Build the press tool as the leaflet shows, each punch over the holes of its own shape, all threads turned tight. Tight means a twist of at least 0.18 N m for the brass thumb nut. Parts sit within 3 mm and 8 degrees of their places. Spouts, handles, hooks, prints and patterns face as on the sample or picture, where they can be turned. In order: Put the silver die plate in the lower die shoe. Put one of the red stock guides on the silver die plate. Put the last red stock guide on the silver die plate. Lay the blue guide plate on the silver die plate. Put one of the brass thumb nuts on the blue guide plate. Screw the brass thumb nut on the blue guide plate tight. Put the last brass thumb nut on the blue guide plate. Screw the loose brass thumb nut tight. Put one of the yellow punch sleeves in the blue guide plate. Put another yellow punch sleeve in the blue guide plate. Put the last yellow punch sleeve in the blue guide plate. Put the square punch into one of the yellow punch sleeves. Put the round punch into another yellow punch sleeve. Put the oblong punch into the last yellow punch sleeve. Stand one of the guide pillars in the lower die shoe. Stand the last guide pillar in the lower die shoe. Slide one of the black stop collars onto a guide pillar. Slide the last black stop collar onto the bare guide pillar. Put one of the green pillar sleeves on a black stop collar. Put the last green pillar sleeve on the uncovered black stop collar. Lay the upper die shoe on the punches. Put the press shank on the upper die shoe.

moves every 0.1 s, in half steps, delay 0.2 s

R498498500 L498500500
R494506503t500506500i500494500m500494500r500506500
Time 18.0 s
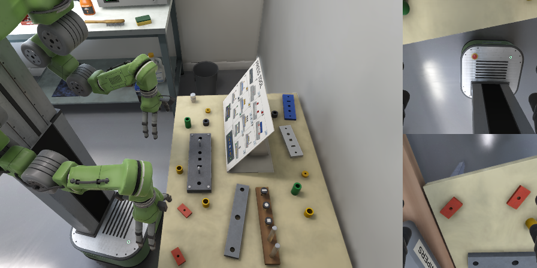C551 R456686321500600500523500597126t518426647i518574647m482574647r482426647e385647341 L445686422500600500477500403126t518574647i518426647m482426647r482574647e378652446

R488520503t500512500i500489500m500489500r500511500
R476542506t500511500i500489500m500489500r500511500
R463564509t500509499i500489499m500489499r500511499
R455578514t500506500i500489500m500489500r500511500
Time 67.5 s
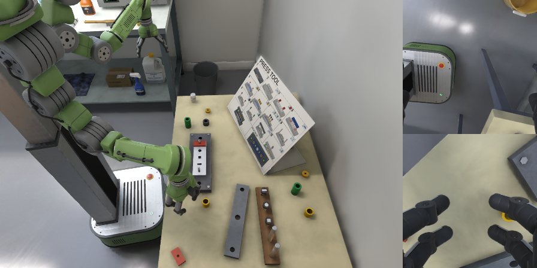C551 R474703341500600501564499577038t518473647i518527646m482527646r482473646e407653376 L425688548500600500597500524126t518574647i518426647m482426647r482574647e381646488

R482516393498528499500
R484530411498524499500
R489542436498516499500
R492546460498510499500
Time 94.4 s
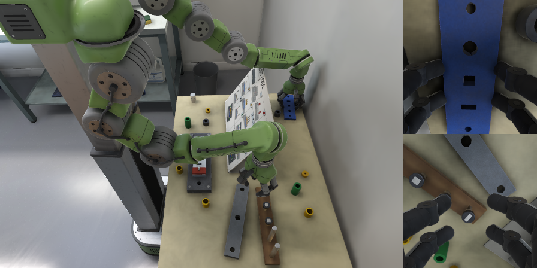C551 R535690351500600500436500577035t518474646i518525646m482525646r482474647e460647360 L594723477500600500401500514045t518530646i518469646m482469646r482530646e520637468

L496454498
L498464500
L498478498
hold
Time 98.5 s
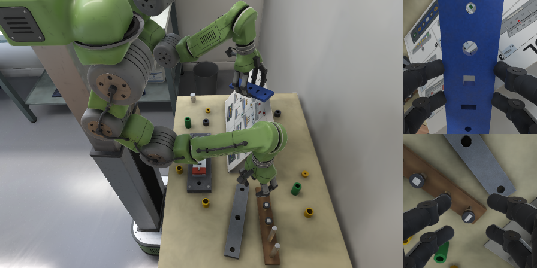C551 R534690350500600500436500577035t518474646i518525646m482525646r482474647e461647360 L534653425519598492578490561045t518530646i518469646m482469646r482530646e463631458

L427522438517580509500e496492502
L429526440515578513500
L434534444511574513500
L444548453507562513500
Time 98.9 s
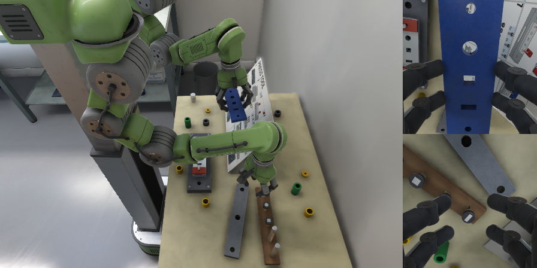C551 R534690350499600500436500577035t518474646i518525646m482525646r482474647e461647360 L518658412510599496599490505045t518530646i518469646m482469646r482530646e460631459

L459564464505546508500
L474584480503528506500
L487600493500512502500e491552509
L496602500
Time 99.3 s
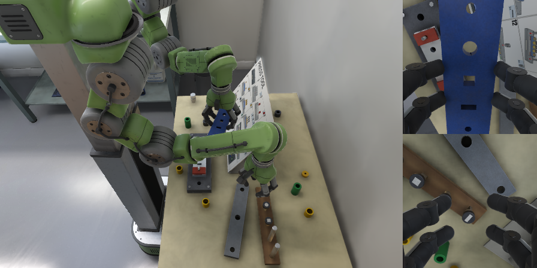C551 R534690350500600500436500577035t518474646i518525646m482525646r482474647e461647360 L507671402501600501593499463045t518530646i518469646m482469646r482530646e460633458

L498594502498500500500
L500568502
L498544502
L500520500
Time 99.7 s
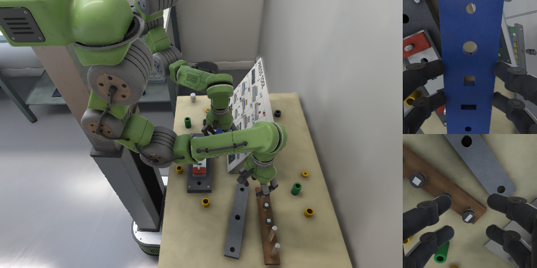C551 R535690350500600500436500577035t518474646i518525646m482525646r482474647e461647360 L506695402500600501591501459045t518530646i518469646m482469646r482530646e458646460

hold
hold
L498496502
B499497505
B495491517
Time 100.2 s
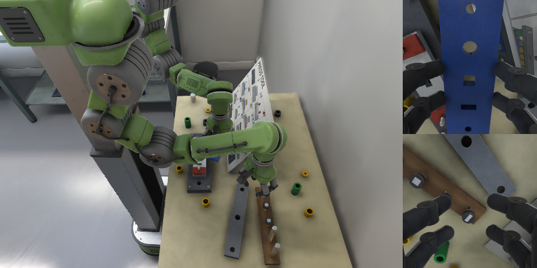C551 R534690350500600500436500577035t518474646i518525646m482525646r482474647e461647360 L507698402500600500592500460045t518530646i518469646m482469646r482530646e458647460

B491482533
L494492495 B487473548
B485467559
B483463566
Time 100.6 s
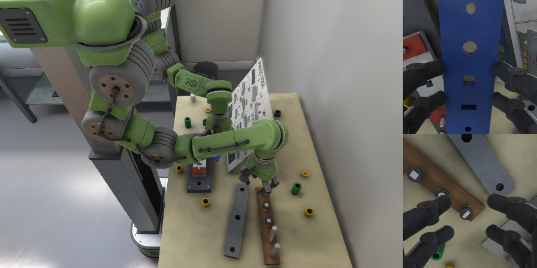C551 R536690353499600500432500573035t518474646i518525646m482525646r482474647e461647358 L505698403500600500594500465045t518530646i518469646m482469646r482530646e453647458

B482462568
B483464565
B486469558
B488475547
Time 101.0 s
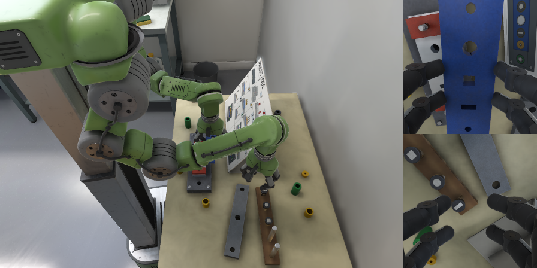C551 R537690357500600500418500557035t518474646i518525646m482525646r482474647e464647346 L497698399500600500599500486045t518530646i518469646m482469646r482530646e433647441

B491482532
B496491516
hold
hold
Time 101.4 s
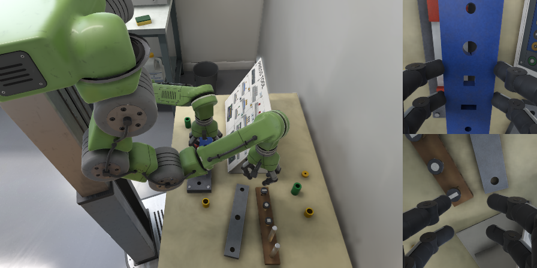C551 R538690360500600500411500546035t518474646i518525646m482525646r482474647e467647341 L493698397500600500600500499045t518530646i518469646m482469646r482530646e425647433

hold
hold
hold
hold
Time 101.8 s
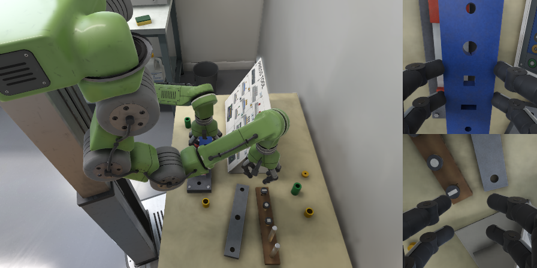C551 R539690361500600500411500546035t518474646i518525646m482525646r482474647e467647341 L493698398500600500600500499045t518530646i518469646m482469646r482530646e425647433

hold
hold
hold
L496500503
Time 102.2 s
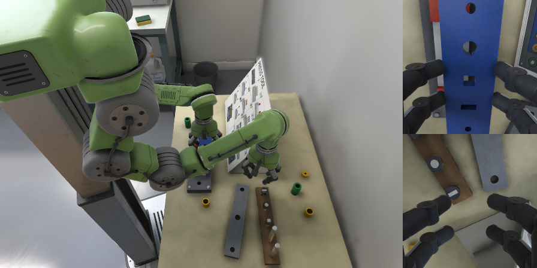C551 R538690361500600500411500546035t518474646i518525646m482525646r482474647e467647341 L493698397500600500600500499045t518530646i518469646m482469646r482530646e426647433

L495506502
L494508499
L495506497
hold
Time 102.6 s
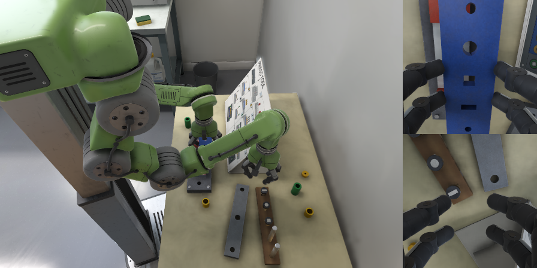C551 R539690361500600500411500546035t518474646i518525646m482525646r482474647e467647341 L493699398500600500600500499045t518530646i518469646m482469646r482530646e425648433

hold
hold
L491498500
L482502500
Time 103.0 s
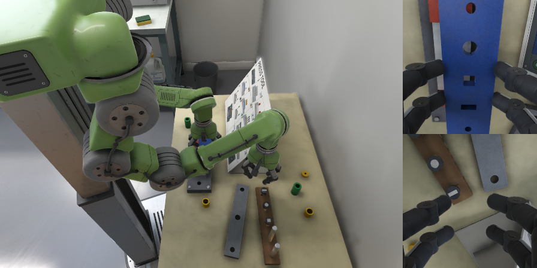C551 R539690361500600500411500546035t518474646i518525646m482525646r482474647e467647341 L492701398500600500600500499045t518530646i518469646m482469646r482530646e425648433

L473508500
L469512499
L475514500
L487512500499500502500
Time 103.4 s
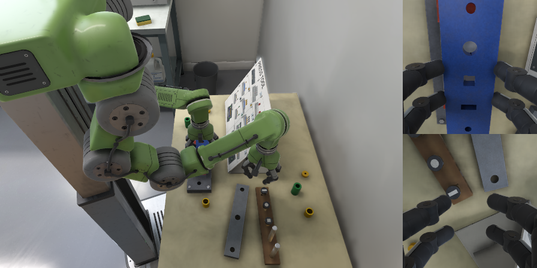C551 R539690361500600500411500546035t518474646i518525646m482525646r482474647e467647341 L488704398500600500600500499045t518530646i518469646m482469646r482530646e421649436

L494512499
L496510498
L498506499
L497504501t500468487
